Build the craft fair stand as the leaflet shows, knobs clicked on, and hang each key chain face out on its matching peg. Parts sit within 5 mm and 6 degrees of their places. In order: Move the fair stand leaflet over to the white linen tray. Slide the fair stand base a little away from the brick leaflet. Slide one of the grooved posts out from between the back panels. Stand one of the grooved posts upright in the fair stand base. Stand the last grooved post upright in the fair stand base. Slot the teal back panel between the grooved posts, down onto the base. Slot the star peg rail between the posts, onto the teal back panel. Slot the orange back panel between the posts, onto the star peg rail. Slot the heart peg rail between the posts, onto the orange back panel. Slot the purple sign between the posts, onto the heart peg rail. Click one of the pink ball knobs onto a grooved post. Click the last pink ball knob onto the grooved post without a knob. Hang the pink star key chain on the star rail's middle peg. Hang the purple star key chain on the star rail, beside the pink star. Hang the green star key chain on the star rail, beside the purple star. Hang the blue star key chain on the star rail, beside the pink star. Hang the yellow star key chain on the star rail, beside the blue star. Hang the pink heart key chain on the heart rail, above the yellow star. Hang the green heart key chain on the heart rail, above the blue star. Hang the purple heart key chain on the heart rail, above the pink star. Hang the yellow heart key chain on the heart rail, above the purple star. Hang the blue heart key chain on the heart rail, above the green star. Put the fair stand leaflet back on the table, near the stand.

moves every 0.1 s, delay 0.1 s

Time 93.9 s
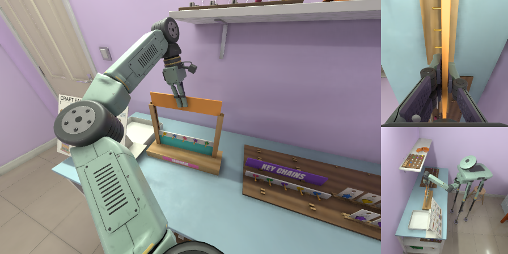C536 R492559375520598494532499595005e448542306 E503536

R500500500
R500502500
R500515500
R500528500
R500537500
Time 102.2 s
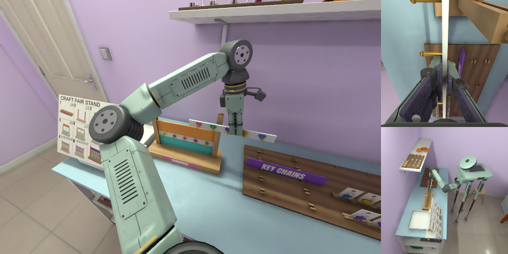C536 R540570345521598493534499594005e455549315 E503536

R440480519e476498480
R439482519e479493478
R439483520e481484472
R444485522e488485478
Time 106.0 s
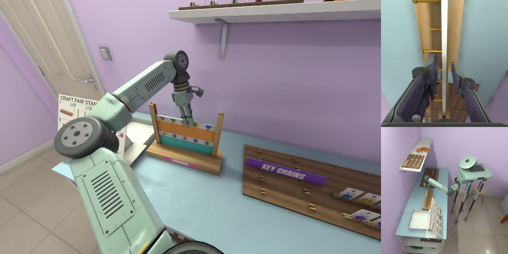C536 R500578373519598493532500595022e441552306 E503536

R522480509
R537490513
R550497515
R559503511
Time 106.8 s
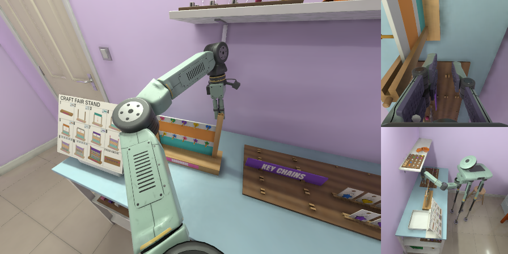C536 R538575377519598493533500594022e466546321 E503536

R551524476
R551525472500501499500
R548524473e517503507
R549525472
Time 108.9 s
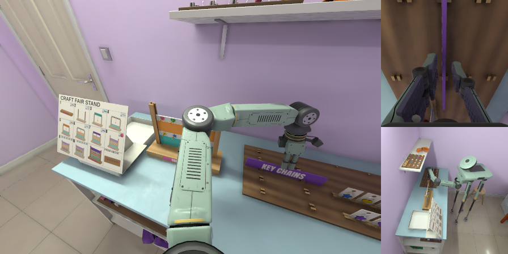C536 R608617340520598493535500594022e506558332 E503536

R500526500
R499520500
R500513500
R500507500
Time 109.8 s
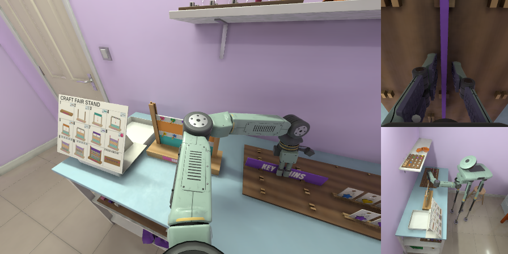C536 R608628340520598492535500594018e506564334 E503536

hold
hold
hold
hold
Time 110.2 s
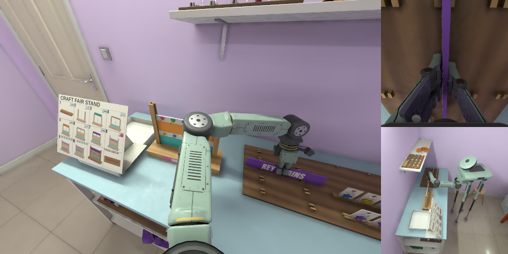C536 R608628340520598492535500594005e506564334 E503536

hold
hold
hold
R500484500
R499467500
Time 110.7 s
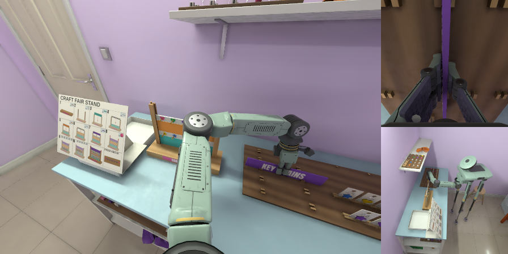C536 R607628340520598492535500594005e506564334 E503536

R493451499
R485444499
R468448499
R452460498
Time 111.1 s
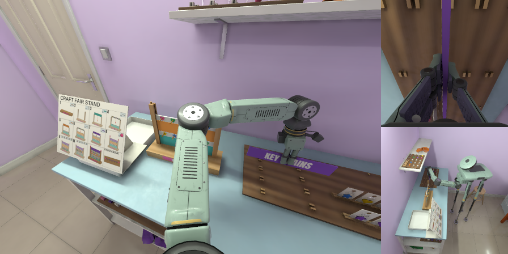C536 R603606340520598493535500594005e503555332 E503536

R441469497e448498494
R438474498e447506493
R438477500
R438477501
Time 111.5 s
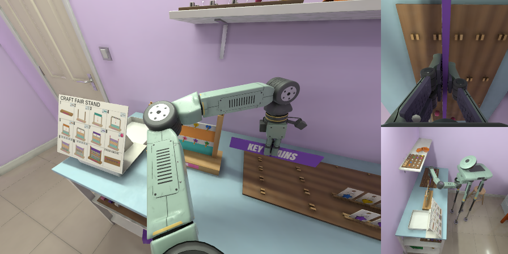C536 R577593339521598493535499594005e481552328 E503536

R438476503500499501500
R439476506
R437475509e458496474
R439476510499500501500e463494472
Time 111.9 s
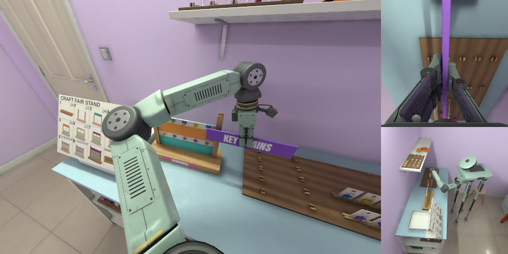C536 R550582341521598494534499594005e459551319 E503536

R440476512e469496474
R440475515e473499477
R440475518499499501500
R440475519
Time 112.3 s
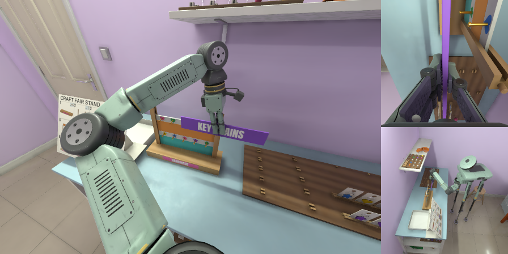C536 R524571347520598493534499594005e444550308 E503536

R443476521e488492482
R444476523e492489484
R448477527e499483488
R458481530501499501500e506481494
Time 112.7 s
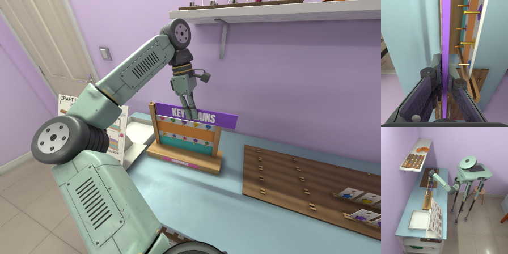C536 R500560356521598493533500594005e439547301 E503536

R475488533501499501500e514486506
R492496535e521492516
R503501532e522495518
R506502525e519496515
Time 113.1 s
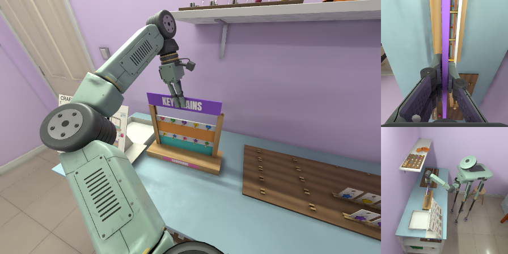C536 R491555370520598492533501595005e444541303 E503536

R504502514
hold
hold
R500500501
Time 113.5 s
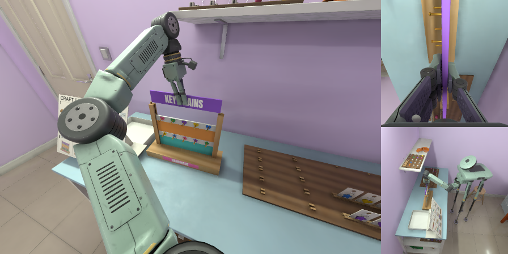C536 R492556375520598494533500595005e449540307 E503536

hold
R500501500
R500505500
R500509500
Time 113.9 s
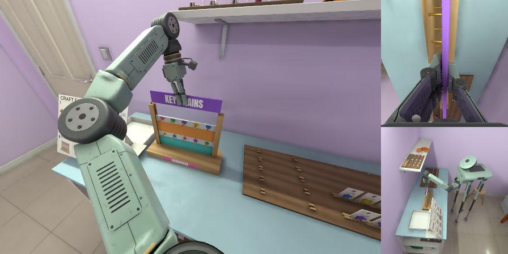C536 R492557375520598494532500595005e449541307 E503536

R500509500
R500507500
hold
hold
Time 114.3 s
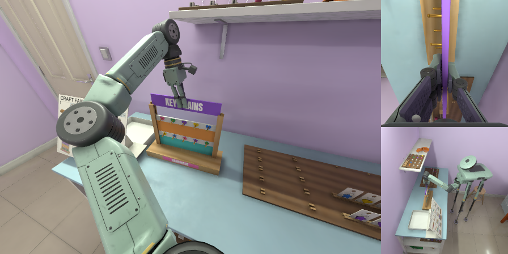C536 R492560375520598494532500595005e448542307 E503536

R500500499
hold
hold
hold
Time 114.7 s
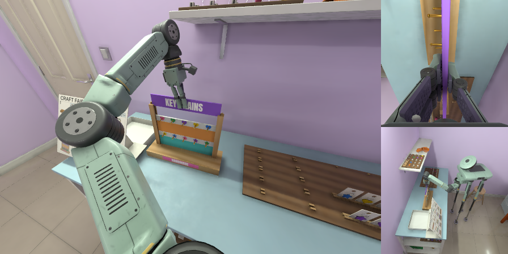C536 R492560375520598494532500595005e447543306 E503536

R500511500
R500523500
R499526500
R500522500
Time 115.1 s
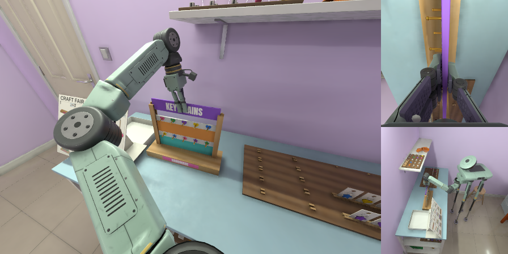C536 R492567375520598494532500595005e445545306 E503536

R500516500
R500511500500500500516
hold
R500501500
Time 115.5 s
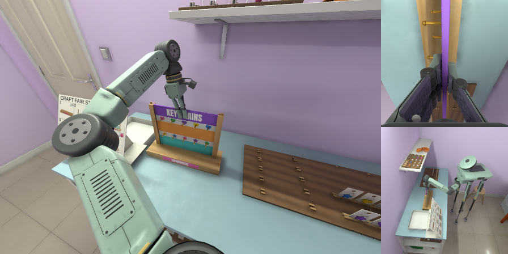C536 R492573375520598494532500595007e442549306 E503536

hold
hold
hold
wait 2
R500485500
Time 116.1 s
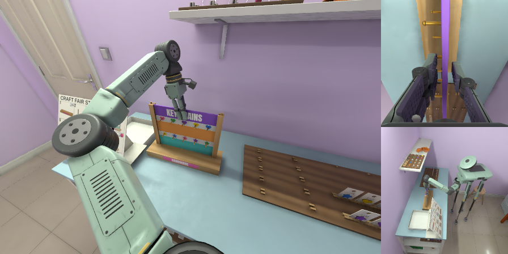C536 R492573375520598494532500595022e442549306 E503536

R501469500500500500521
R506462497500502500500
R514463493501504501500
R531470486502509502500
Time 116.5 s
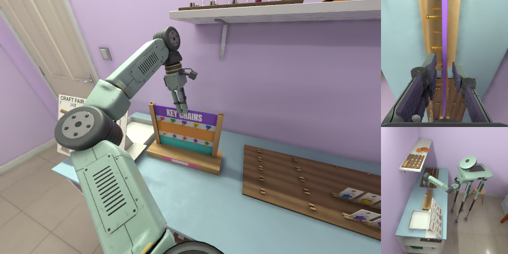C536 R493562375520598493533500594027e446544307 E503536

R546479479503514502500
R556487474504517502500
R557493474504517502500
R558500474504517502500
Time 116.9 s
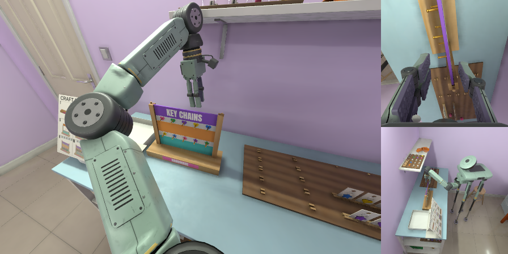C536 R512552366516599495551497586043e454538308 E503536

R559506474504517501500e520495509
R558512473504517501500
R556518474504517501500
R555524476504517501500
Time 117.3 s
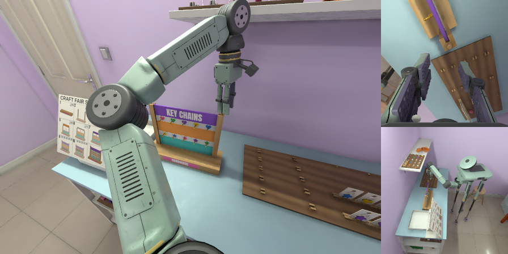C536 R538554354511599498571494570043e463535313 E503536

R554527476503517501500
R553528476503516501500
R554528476504516501500
R555529475504516501500
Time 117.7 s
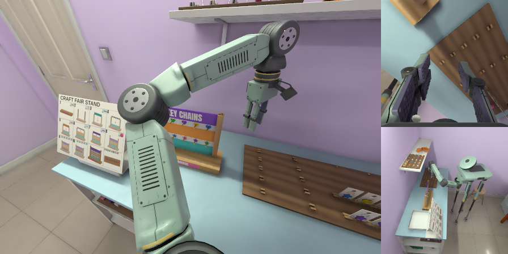C536 R561565343508600501587492549043e475537319 E503536

R555529475504516501500e545517519
R554528476504516501500e548518517
R554528476504516501500
R554528475504516501500
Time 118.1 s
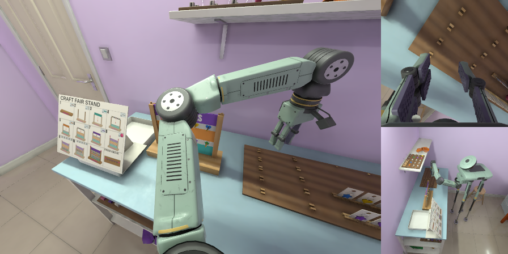C536 R585578332506600505596493526043e495542326 E503536

R554528476504516501500
R554529476504517501500
R555529476504517501500
R555528476504516501500
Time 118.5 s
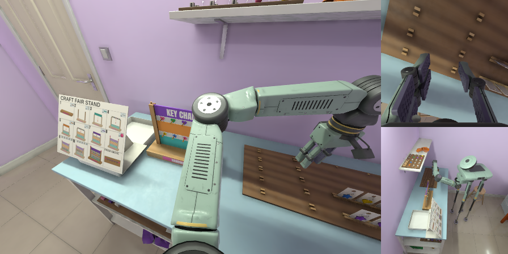C536 R612592320505599510600495497043e524548326 E503536

R554527477504515501500
R552527477504515501500
R547524480504514500500
R536519485503511500500
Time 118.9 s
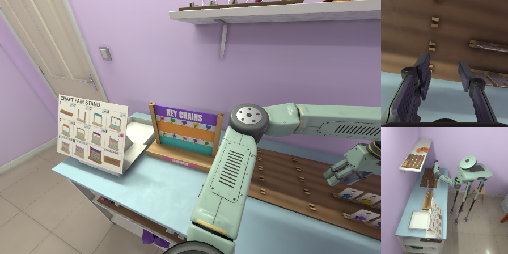C536 R632602311505599514597499477043e541552320 E503536

R525513490502508500500
R513507496
R504502499501501499500
hold
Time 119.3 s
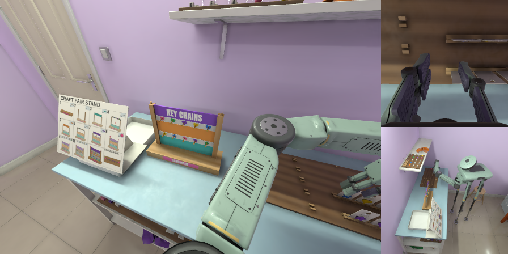C536 R644608305505599516594500465043e552556315 E503536

hold
hold
hold
B499498500
B498493500
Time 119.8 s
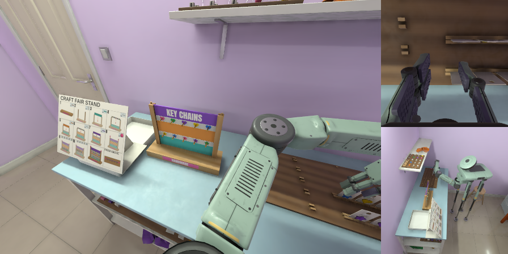C536 R644608306506598516594500465043e552555315 E503536

B496486500
B493479500
B491472500
B489467500
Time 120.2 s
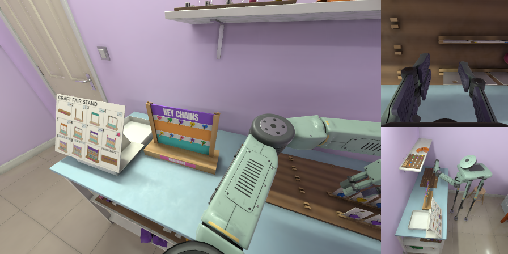C536 R644608306506598516594500465043e552555315 E503536

B488464500
B488462500
B488461500
B488462500
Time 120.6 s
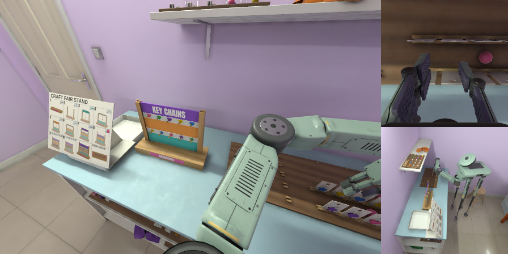C536 R644608306506598516594500465043e552556315 E503536

B489465500
B490470500
B491474501
B493480501
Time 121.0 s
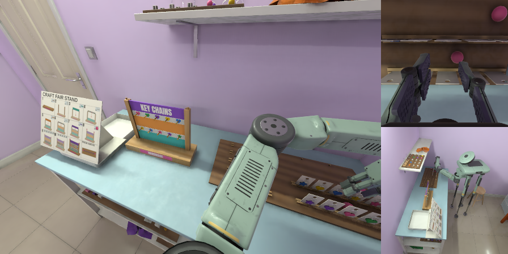C536 R644608306506598516594500465043e552555315 E503536

B496486500
hold
hold
hold
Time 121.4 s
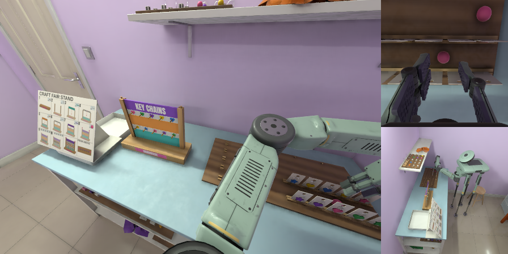C536 R644608306506598516594500465043e552555315 E503536

hold
hold
hold
hold
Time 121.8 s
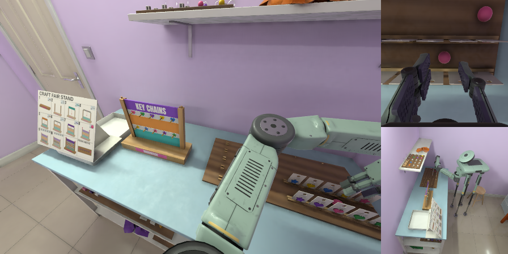C536 R644608306506598516594500465043e552555315 E503536

E495501
E474506
E446513
E422519
E416520
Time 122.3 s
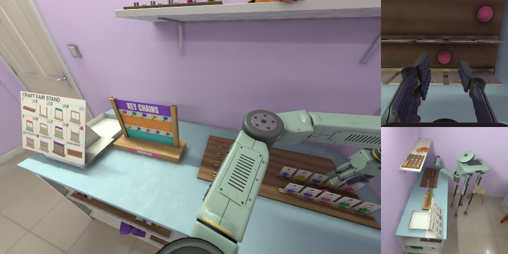C537 R636608318505598517596500473043e544555320 E498537

E433516
hold
hold
hold
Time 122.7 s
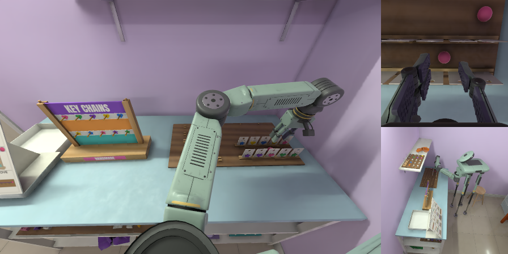C541 R603606356499598518600500504043e515553329 E480541

hold
hold
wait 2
R500515500
R501530500
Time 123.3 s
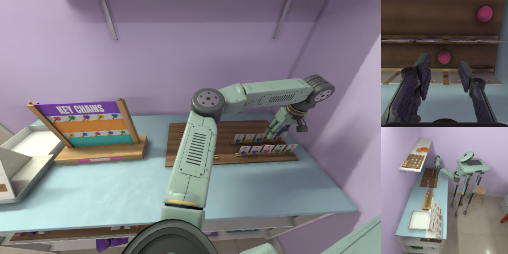C541 R601606358499598518600500505043e513553330 E479542

R501533500
R501526500
R500514499
hold
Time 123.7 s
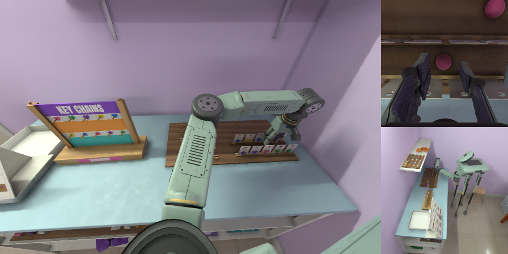C541 R601618358499598518600500506043e513559331 E479542

hold
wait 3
R499499500
hold
hold
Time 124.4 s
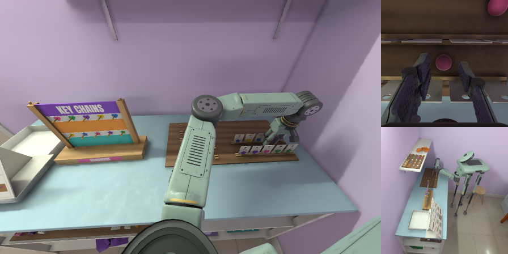C541 R601619357499598518600500505043e512559331 E479542

hold
R500512500
R499523500
R499522500
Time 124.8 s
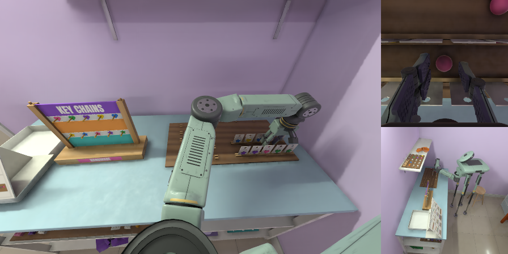C541 R601623357499598518600500505043e512560332 E479542

R500516500
R501508500
R500503500
hold
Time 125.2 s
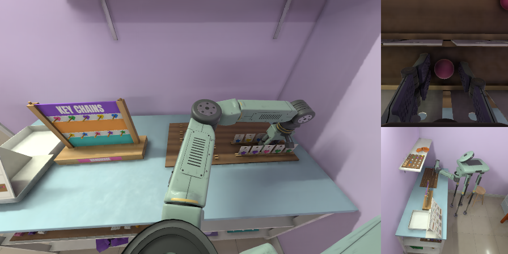C541 R601628357499598518600500505043e512564332 E479542

R499500500500500500472
R500500500
hold
hold
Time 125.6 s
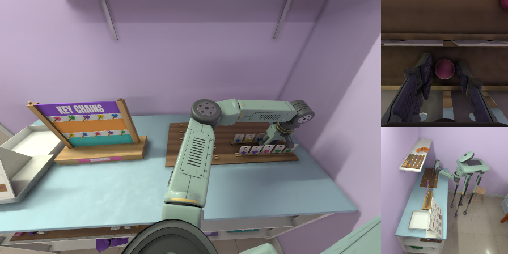C541 R601628358499598518600500505034e512564332 E479542

hold
hold
hold
hold
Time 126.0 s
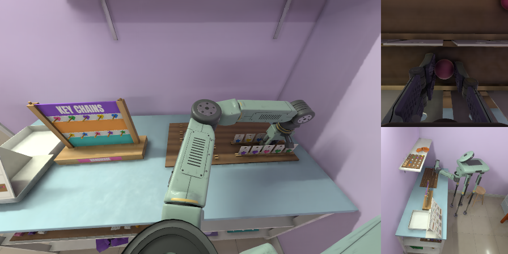C541 R601629358499598518600500505028e512564332 E479542

R500485500
R499468500
R495453500
R488447499499499500500
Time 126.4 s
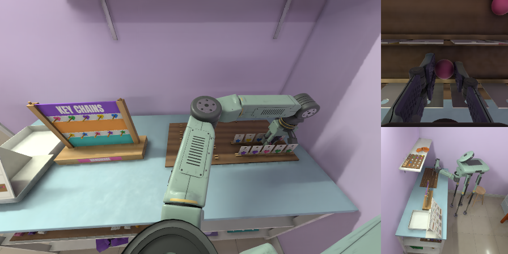C541 R600619357499598518600500505028e512561332 E479542

R472455499499497500500
R455467498500496500500
R443475498500495500500
R439479497499494501500
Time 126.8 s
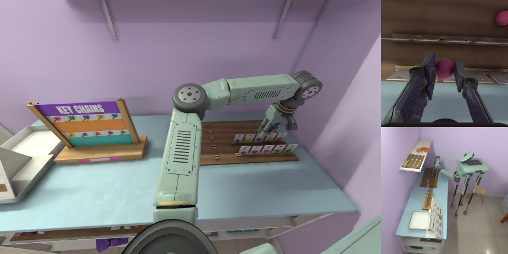C541 R586601357499598518600499510028e500550330 E479542

R436481497499494501500
R437482497499494501500
R436482497499494501500
R436481497499494501500
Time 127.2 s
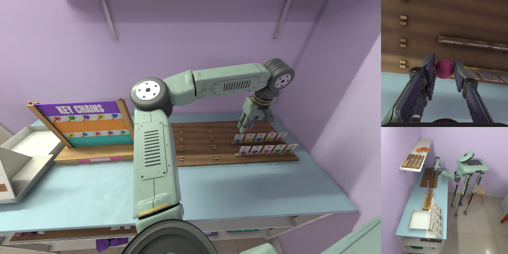C541 R558593355498598518598499518028e475544326 E479542

R437481497499495501500
R437481497499494501500
R436481497499494501500
R436481497499494500500
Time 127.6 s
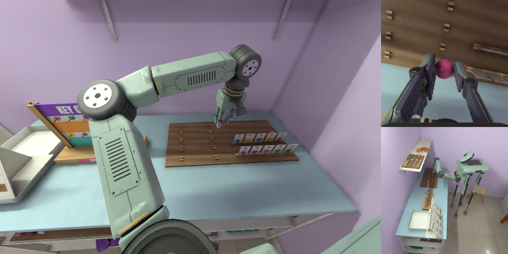C541 R531584354496598517596499527028e452542316 E479542

R437482497499494500500
R437481497499494501500
R437481497500494501500
R436481497500494501500
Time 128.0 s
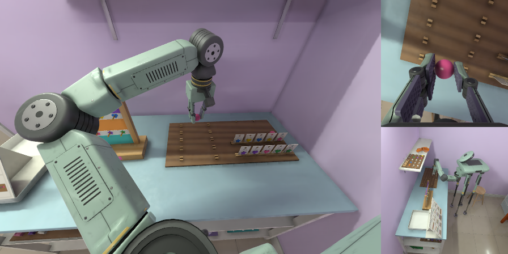C541 R504575353495599516594499535028e434542301 E479542

R436481497499494501500
R436481497499494501500e478498463
R437481497500494501500e482491460
R436480497500494501500e485494463
